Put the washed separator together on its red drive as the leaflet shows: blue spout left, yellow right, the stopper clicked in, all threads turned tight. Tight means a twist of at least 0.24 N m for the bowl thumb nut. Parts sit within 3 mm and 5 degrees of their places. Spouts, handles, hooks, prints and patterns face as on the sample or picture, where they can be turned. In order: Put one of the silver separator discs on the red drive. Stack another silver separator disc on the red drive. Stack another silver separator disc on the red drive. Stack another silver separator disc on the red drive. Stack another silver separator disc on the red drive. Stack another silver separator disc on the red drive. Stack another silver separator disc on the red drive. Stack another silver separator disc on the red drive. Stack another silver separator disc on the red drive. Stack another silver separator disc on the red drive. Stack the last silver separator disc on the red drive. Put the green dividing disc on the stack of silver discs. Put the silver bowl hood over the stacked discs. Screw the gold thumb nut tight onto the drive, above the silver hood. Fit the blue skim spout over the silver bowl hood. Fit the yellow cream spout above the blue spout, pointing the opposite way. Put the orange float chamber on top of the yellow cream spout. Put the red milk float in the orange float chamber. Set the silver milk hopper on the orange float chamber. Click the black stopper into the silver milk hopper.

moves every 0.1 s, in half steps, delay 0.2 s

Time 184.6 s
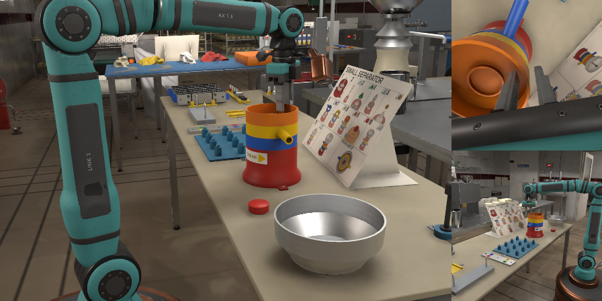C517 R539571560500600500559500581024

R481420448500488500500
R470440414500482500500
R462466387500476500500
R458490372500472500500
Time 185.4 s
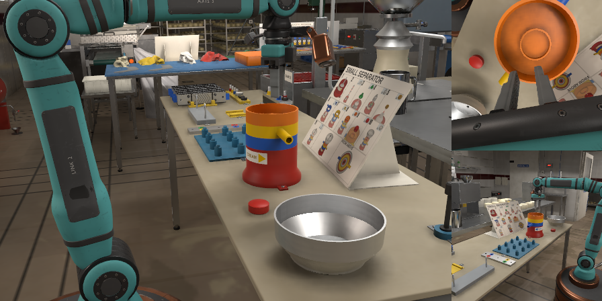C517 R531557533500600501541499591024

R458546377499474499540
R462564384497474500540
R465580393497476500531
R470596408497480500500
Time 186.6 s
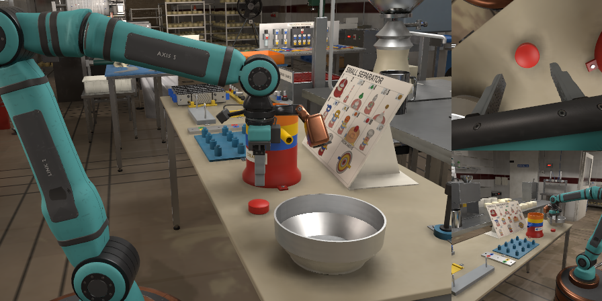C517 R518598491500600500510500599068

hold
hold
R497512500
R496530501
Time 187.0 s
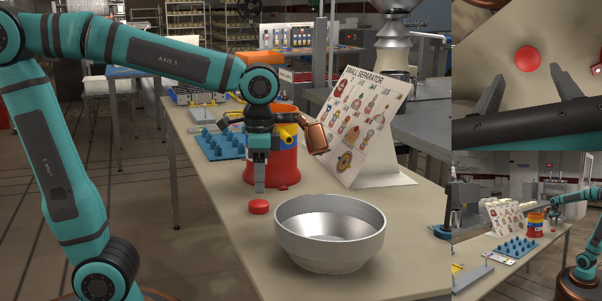C517 R518600491500600500510500599068

R494548503
R494556503
R494554503
R496546501
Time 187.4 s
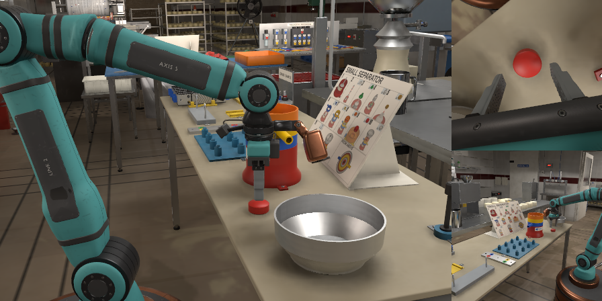C517 R517607492500600500510500599068

R497530500
hold
hold
hold
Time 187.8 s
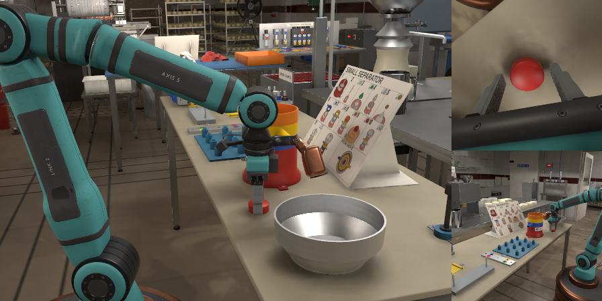C517 R517613492500600500510500599068

R499498499500500500476
hold
hold
hold
R499488501
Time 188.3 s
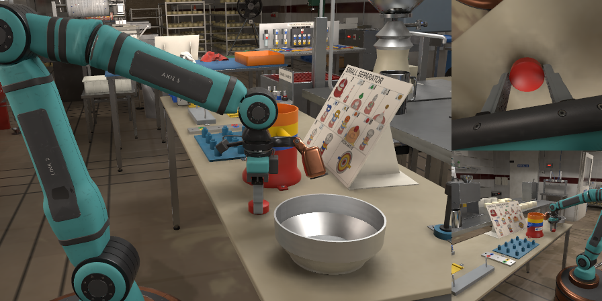C517 R517613492500600500510500599048

R499472501500500500495
R497442500
R499410499
R500386503
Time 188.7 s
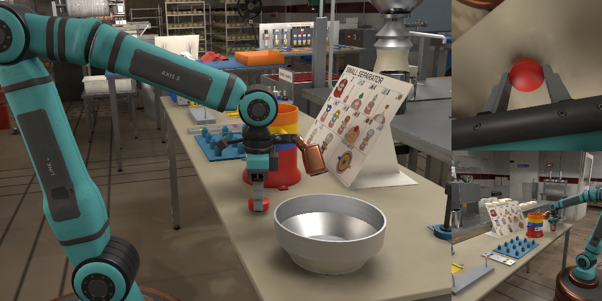C517 R517609492500600500510500599048

R501376510
R504376521
R507380535
R512388554
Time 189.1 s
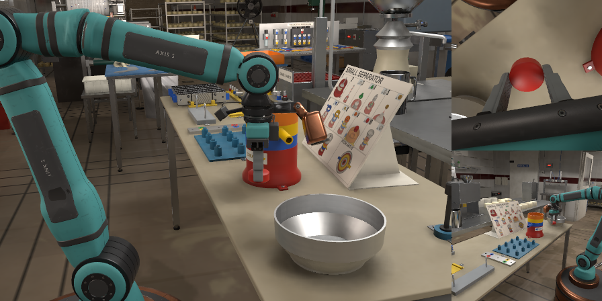C517 R517589494500600500510500599048

R515398568
R518408582
R520418590
R523430602
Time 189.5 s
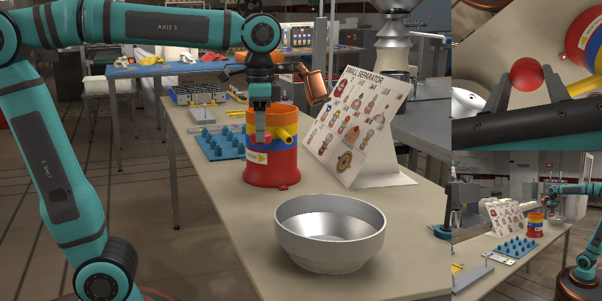C517 R520570505500600500510500599048

R525446609
R526464616
R528482620
R528500620
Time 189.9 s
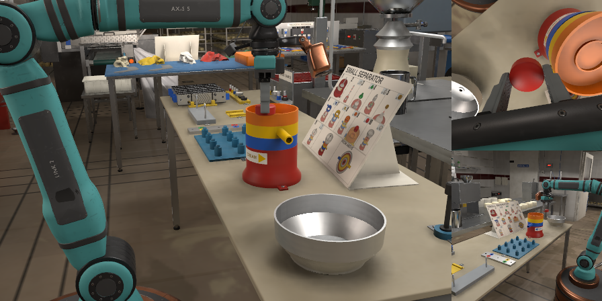C517 R525560523500600499510501599048

R528514617
R522528595
R512540559
R502538524
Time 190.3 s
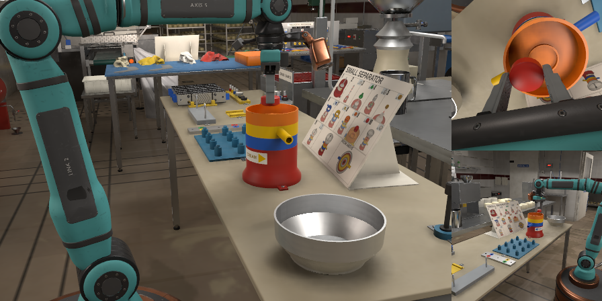C517 R529561543500600499510501599048

R499524504
hold
R500502500
hold
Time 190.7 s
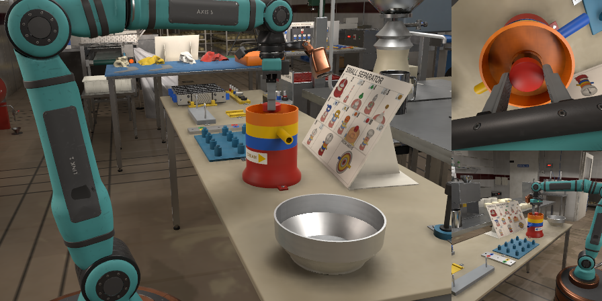C517 R530566546500600500510500599048

hold
hold
R499506499
R499514499
R499518499
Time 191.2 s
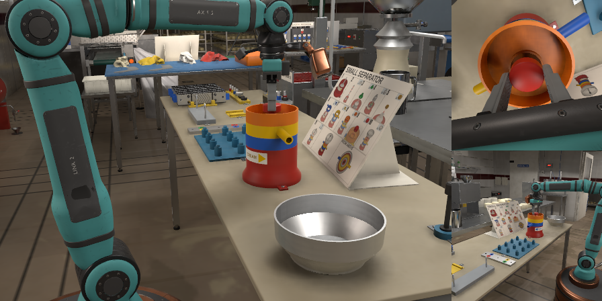C517 R530567547500600500510500599048

R499518499
R497514500
R497512500
hold
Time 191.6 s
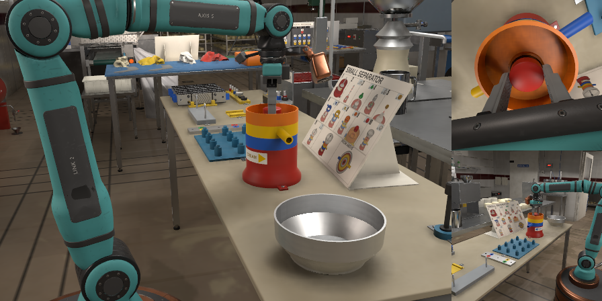C517 R530570546500600500510500599048

R499502499
hold
hold
R499500499500500500512
hold
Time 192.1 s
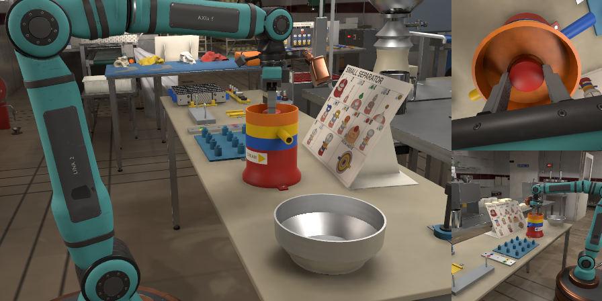C517 R530571546500600500510500599048

hold
hold
R497488500
R497470500
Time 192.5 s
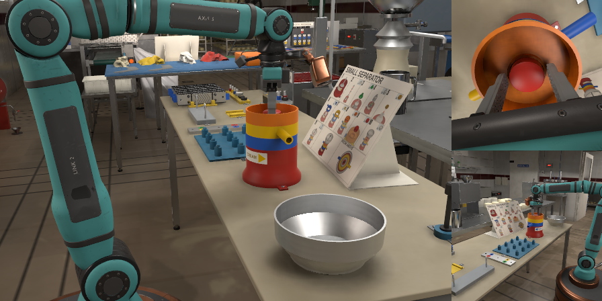C517 R530572546500600500510500599060

R500452483
R507438456
R514442424
R519464398
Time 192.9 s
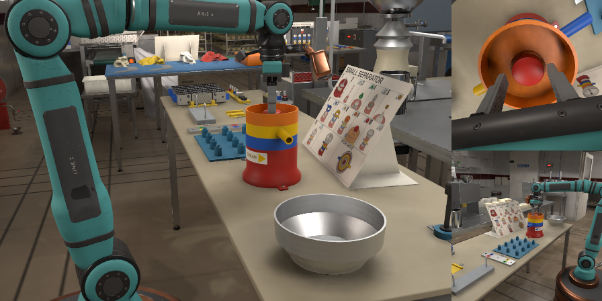C517 R531565544500600500510500599060

R523486382499500499500
R525500375
R523508374
R523516374497500500500
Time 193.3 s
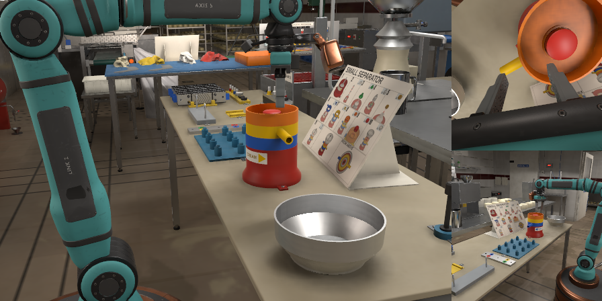C517 R535561525500600501510499599060

R522522375496500501470
R522526375494500500500
R523530377
R523532377496500499500
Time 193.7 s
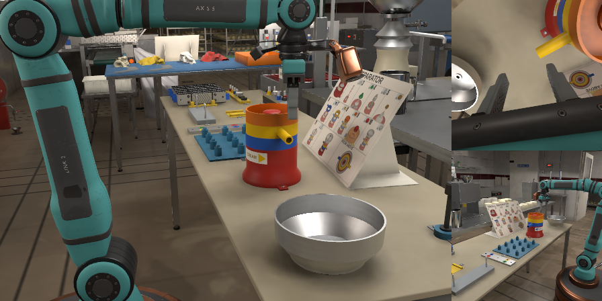C517 R539564503499600499510501599036

R523534377494500500500
R523534377494500500500
R522538378494500500500
R522544384494500500500
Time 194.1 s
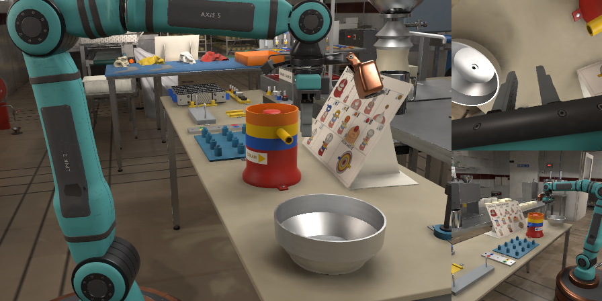C517 R544570482499600498510502599030

R516550407
R510552442
R501540473
R500524492
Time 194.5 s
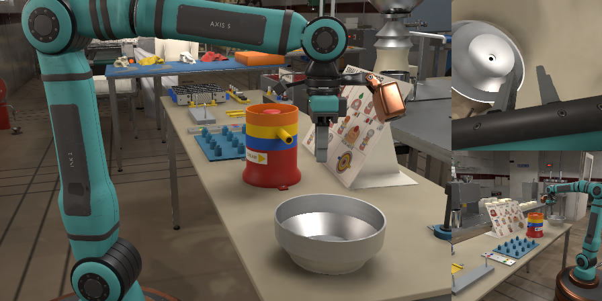C517 R547579465499600496511504599030

hold
hold
hold
hold
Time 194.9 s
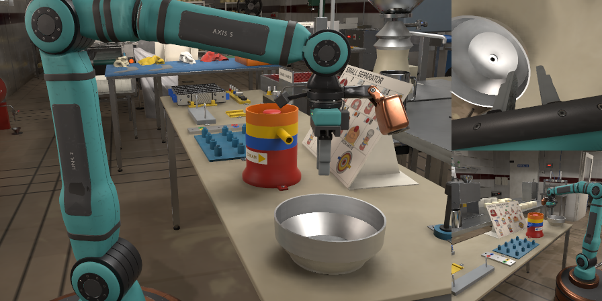C517 R548582464499600495510505599030

hold
R496496501
hold
R497496503
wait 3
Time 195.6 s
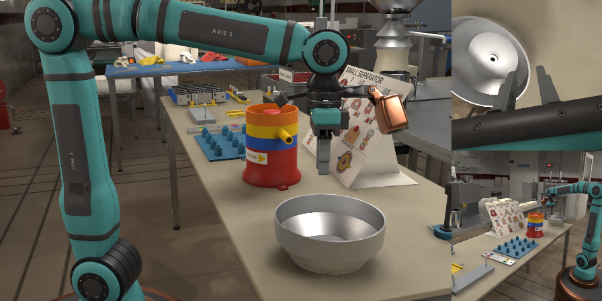C517 R547582464499600495510505599030

R497512500
R499526499
R500544497
R500554497
R499560499
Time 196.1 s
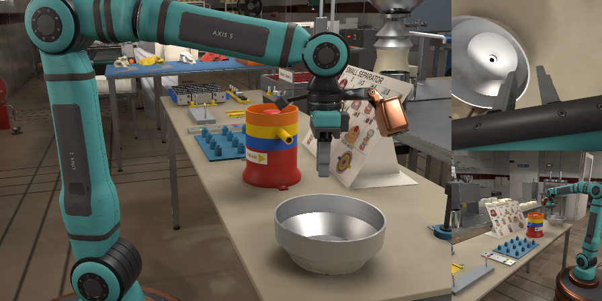C517 R548585464499600495510505599030

R499560499
R497554500
R497544500
R497528500
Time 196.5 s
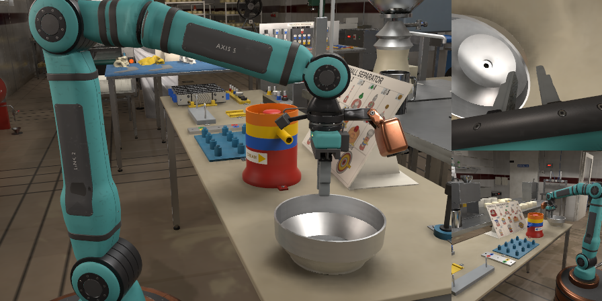C517 R548595463499600495510505599030

R497512500499498499500
hold
hold
hold
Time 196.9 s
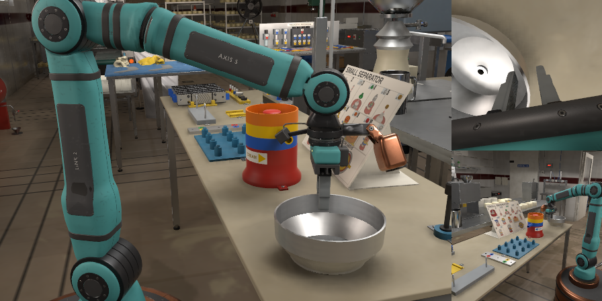C517 R548601463500600495510505599030

R499498501500500500470
hold
hold
R497496500
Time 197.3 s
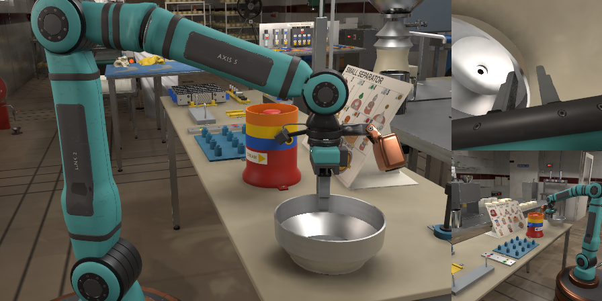C517 R548601463500600495510505599010

R497494500
R497476500
R497452500
R497416500
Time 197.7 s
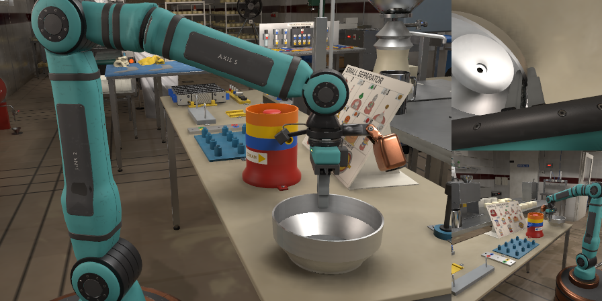C517 R548600464500600495510505599005

R499386501
R496370513
R493368527
R489380554
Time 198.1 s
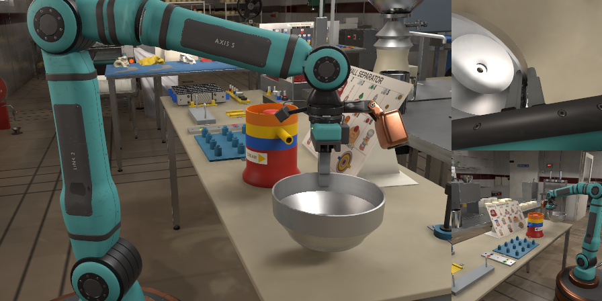C517 R548583464500600495510505599005

R488396578
R485418601
R481434613
R480442620
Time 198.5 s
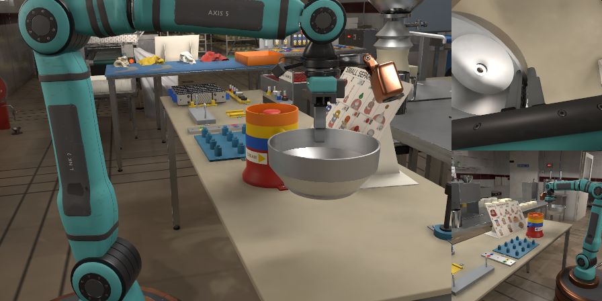C517 R546565476500600495510505599005

R480446623500500500500
R480448626
R480448626
R480452626
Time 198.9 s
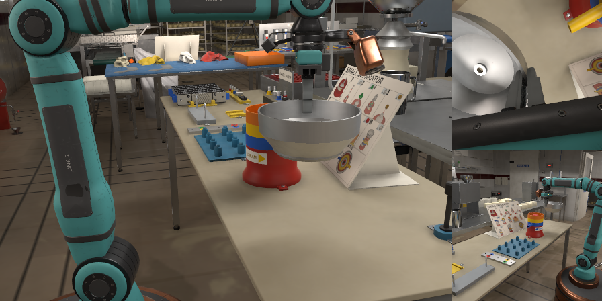C517 R543555497500600495510505599005

R480456626
R480466629
R480474632
R480486632
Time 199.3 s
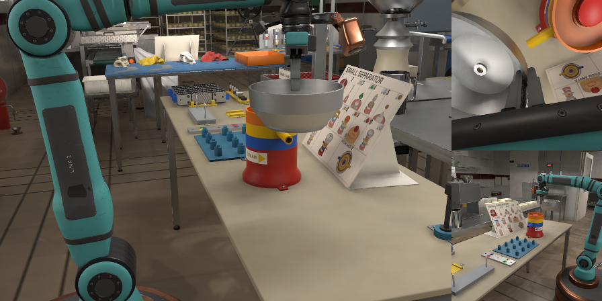C517 R540548520500600495510505599005

R480496632
R480502634
R480504634
R480506634
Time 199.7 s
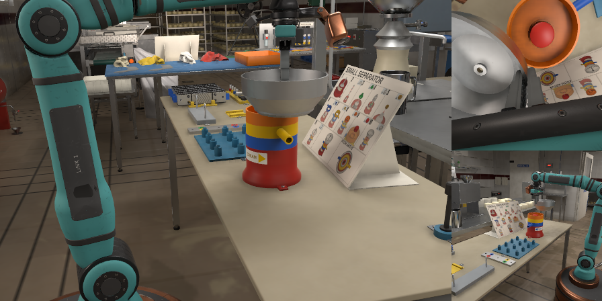C517 R536546543500600495510505599005

R480506629
R484504608
R486502579
R492500545
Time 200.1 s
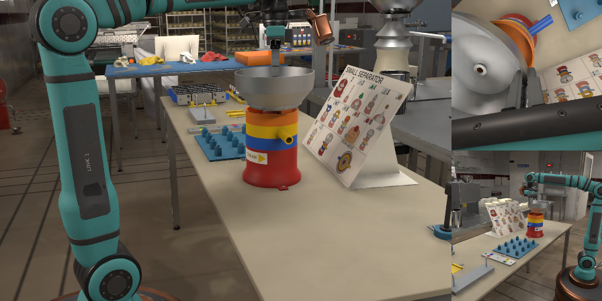C517 R533548565500600495510505599005

hold
hold
R499498499
R499498499497500500500
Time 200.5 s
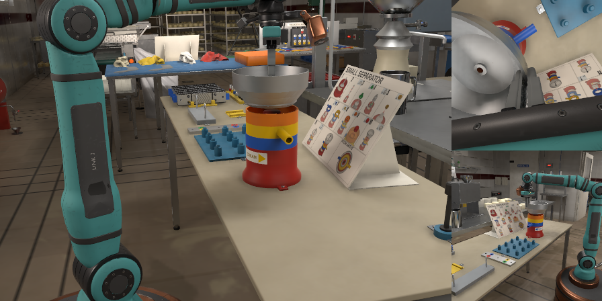C517 R532548571500600496510504599005

R499498499
R501506496
R503514494496500501500
R503518494
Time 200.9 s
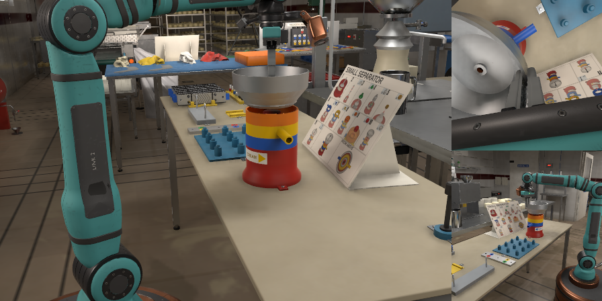C517 R532549571500600495510505599005

R503518497
R500514497496500499500
R500512497
hold
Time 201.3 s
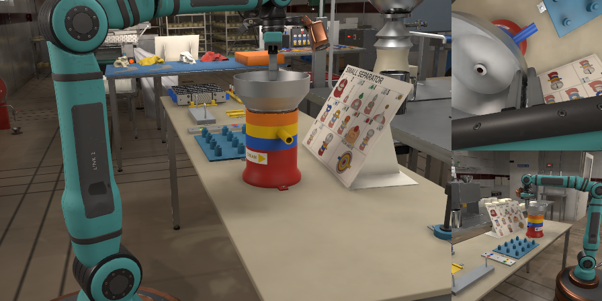C517 R533553570499600494510506599005

R499500499
hold
hold
R499500499501500499519
hold
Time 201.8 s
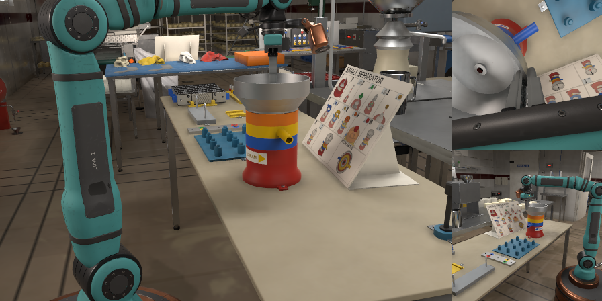C517 R533553570500600494510506599005

hold
R499498499500500500500
R499488499
R499468499
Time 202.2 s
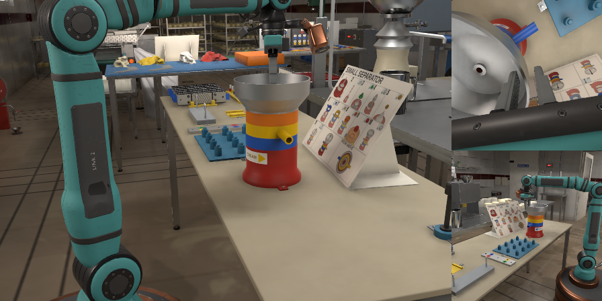C517 R533554570500600494510506599024

R501440493
R508410483
R524410459
R545438429
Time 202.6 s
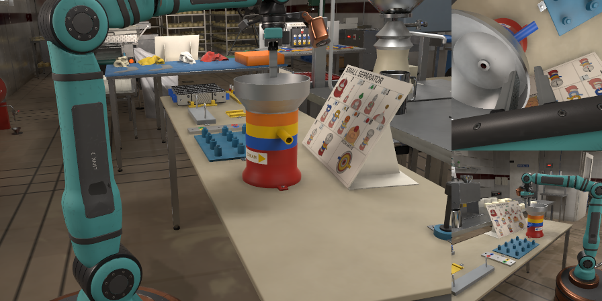C517 R534545569500600494510506599024

R562470403
R571490391
R573496386
R573500386
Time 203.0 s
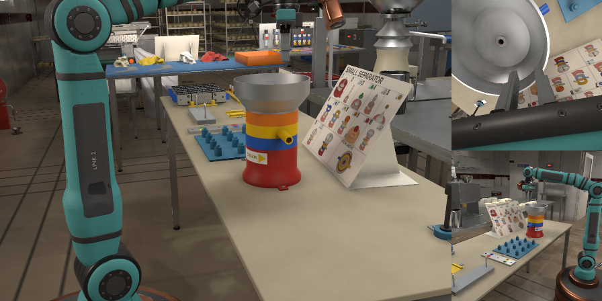C517 R544537555500600495510505599024

R573502386
R571506388
R571514388
R570522389
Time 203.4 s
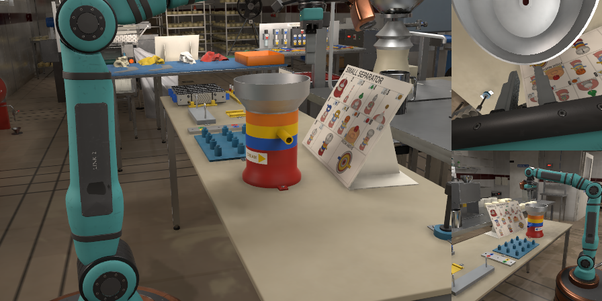C517 R557537536500600495510505599024

R571530391500500500500
R569540393
R569548396501500499518
R566550396
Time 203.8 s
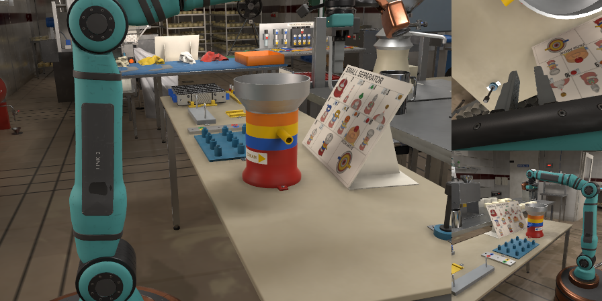C517 R570543516499600495510505599024

R566552396501500499500
R566552399
R566552399501500499500
R566552399
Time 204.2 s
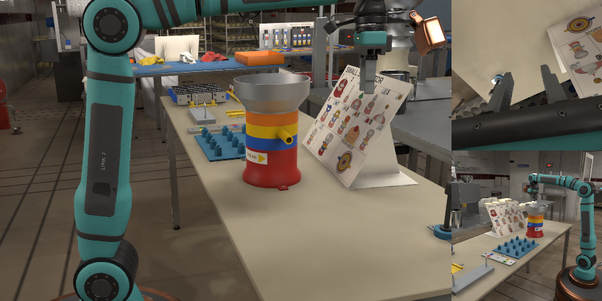C517 R582552498499600497510503599042

R566552399501500499500
R566552399
R564552401501500499500
R564550401
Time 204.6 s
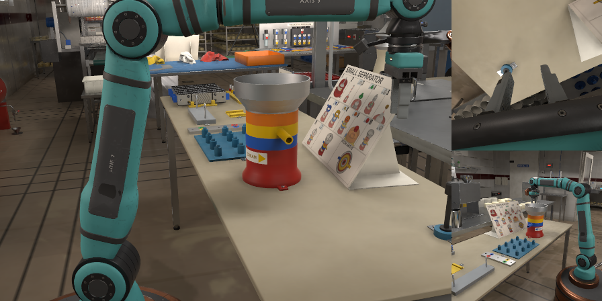C517 R594562480500600498510502599042

R563554402501500499500
R562558403
R550560420
R529558450500500500500
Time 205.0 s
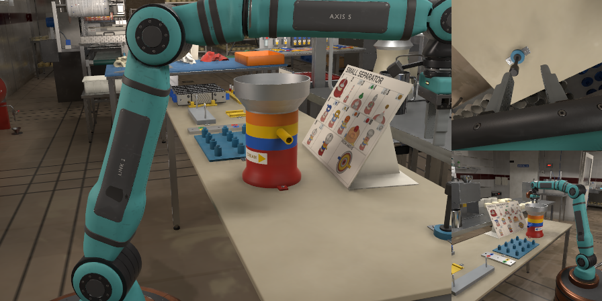C517 R606572463500600499510501600042

R513544479
hold
hold
R497500500
